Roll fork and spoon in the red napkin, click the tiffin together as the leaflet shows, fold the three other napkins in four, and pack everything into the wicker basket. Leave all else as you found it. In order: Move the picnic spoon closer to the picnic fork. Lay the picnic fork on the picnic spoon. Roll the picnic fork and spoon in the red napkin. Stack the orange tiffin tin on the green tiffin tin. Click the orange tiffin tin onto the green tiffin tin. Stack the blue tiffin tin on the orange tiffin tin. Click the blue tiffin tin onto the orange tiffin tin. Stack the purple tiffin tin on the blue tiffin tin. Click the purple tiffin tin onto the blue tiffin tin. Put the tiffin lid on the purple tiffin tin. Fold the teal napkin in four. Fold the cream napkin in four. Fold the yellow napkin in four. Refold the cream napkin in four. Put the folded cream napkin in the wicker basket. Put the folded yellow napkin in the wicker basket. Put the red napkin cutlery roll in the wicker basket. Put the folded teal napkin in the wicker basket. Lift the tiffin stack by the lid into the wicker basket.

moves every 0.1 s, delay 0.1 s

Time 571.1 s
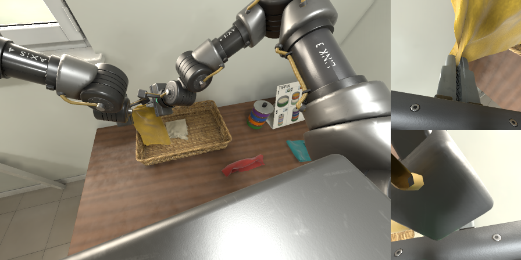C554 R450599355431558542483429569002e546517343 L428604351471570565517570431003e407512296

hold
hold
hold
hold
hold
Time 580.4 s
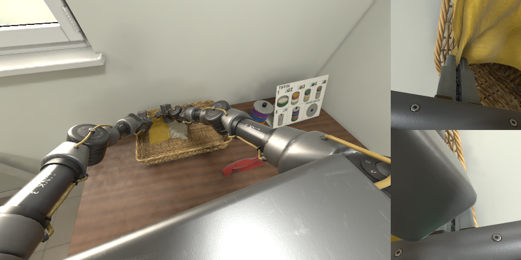C554 R438665404428548550486419557002e524595333 L416670400469557576514582444003e419589301

R509511482492500498500 L507513488493500498500
R507510481492500498500 L505511488493500498500
R506511482492500498500 L505510488493500498500
R506511483493500498500 L504509488493500498500
R506512482493500498500e506496504 L504508487493500498500
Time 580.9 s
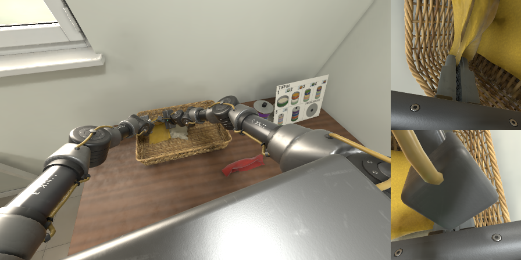C554 R442672395430557543483429568002e531593337 L419677394471567568516574434003e420590300

R507513481493500498500 L504509486492500498500
R507515482493500498500 L504512485492500498500
R506516482493500498500 L505513484493499499500
R505516482494500498500 L505514484493499499500
R505517483494500498500 L505514484493500498500
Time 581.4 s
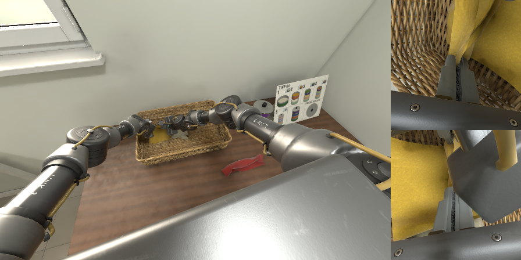C554 R445679385432564535481438576002e534594338 L422683386473577558519564425003e419590300

R505517483494500499500 L504513483493500498500
R504517484494500499500 L503513483493500498500
R503514487496500498500 L503511486494500499500
R502510491497500499500 L502507490496500499500
R502506495 L501503495
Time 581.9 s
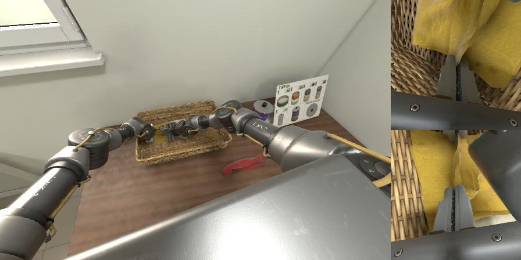C554 R447688377434569529480446582002e535598336 L424690378475584549520554418003e419592299

L500501498
R500499500500500499500
R500499500
hold
hold
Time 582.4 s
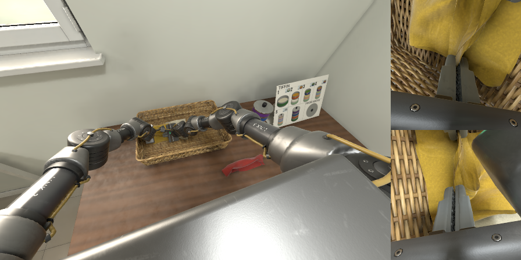C554 R447689376434570528480447582002e535598335 L424690377476584548521553418003e419592299

hold
R501500499499500500522 L500499499499500500521
R502499497498500500500 L501499497498500500500
R502499497498500499500 L501499496497500500500
R501498496497500499500 L502499495497500499500
R502499489496500499500 L503499490496500499500
R504500482495500499500e506493505 L504500482494500499500
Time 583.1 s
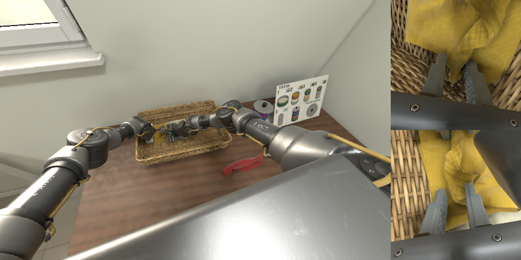C554 R448689375435571526479450584024e536597336 L424690375476586545521550416024e418592299

R505501480494500498500 L506500479493500498500
R505499481494500498500 L506499480493500498500
R505495484495499499500 L505495482495500498500
R505489488495499499500 L505490485497500499500
R503484492496500499500 L504485489497500500500e490486503
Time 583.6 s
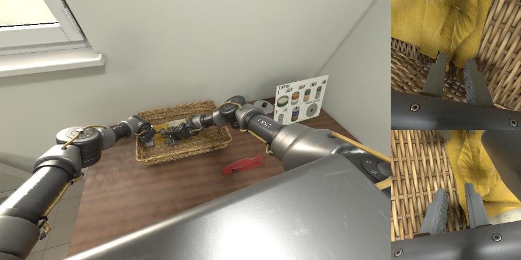C554 R450688365436575519478459589024e540594339 L427689365479591536522540411024e413589299

R501482495 L504483491e492485504
R502481498499500500500 L503481493e490485502
R501480499 L503481494499500499500
R501480499 L503480495
R500480500 L502480495
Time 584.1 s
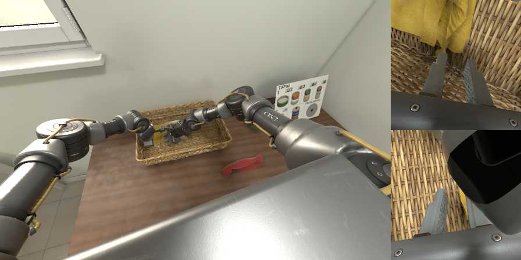C554 R451678363437576516478463590024e544587343 L429680361479592533522537410024e407582300

R500480500 L502480496
R501480501 L502481497
R502480501e504483506 L501480498
R502481501 L501481498
R501489500 L500488499
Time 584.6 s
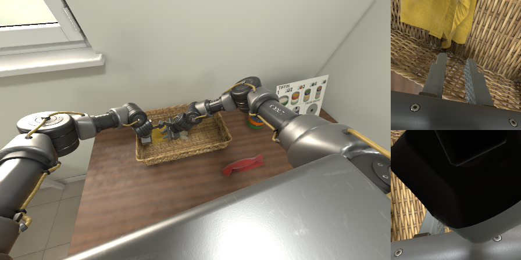C554 R452668363437576516478463590024e547579346 L430669359480592533522537410024e403575301

L500496500
hold
hold
R511493498499503498540
R523486495498506495540
